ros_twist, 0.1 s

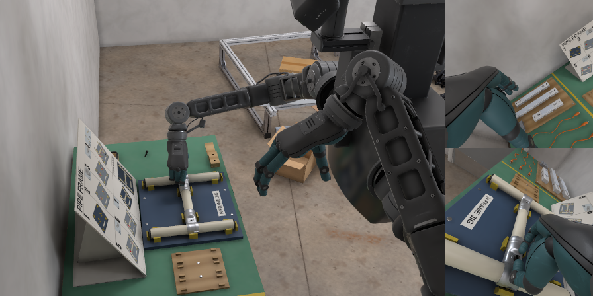R 431 -385 800, 0 -2 -100, 13 99 -2, 4, tips 17 33 106, 18 61 107, 7 44 74, -10 40 66. L 293 245 1296, 0 0 -100, -100 0 0, 96, tips 15 12 123, 21 -106 124, 4 -106 125, -13 -107 122. Base. Camera 544 908 1848, -15 -80 -58, -99 17 2

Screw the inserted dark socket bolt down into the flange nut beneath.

right_twist: {linear: {x: 0.001, y: 0.000, z: 0.004}, angular: {x: 0.03, y: 0.00, z: 0.66}}
right_gripper: {position: 0.004}
right_thumb: {thumb_x: 0.000, thumb_y: 0.000, thumb_z: 0.000}
right_index: {index_x: 0.000, index_y: 0.000, index_z: 0.000}
right_middle: {middle_x: 0.000, middle_y: 0.000, middle_z: 0.000}
right_ring: {ring_x: 0.000, ring_y: 0.000, ring_z: 0.000}
left_twist: {linear: {x: 0.000, y: 0.000, z: 0.000}, angular: {x: 0.00, y: 0.00, z: 0.00}}
left_gripper: {position: 0.096}
left_thumb: {thumb_x: 0.000, thumb_y: 0.000, thumb_z: 0.000}
left_index: {index_x: 0.000, index_y: 0.000, index_z: 0.000}
left_middle: {middle_x: 0.000, middle_y: 0.000, middle_z: 0.000}
left_ring: {ring_x: 0.000, ring_y: 0.000, ring_z: 0.000}
cmd_vel: {linear: {x: 0.000, y: 0.000}, angular: {z: 0.00}}
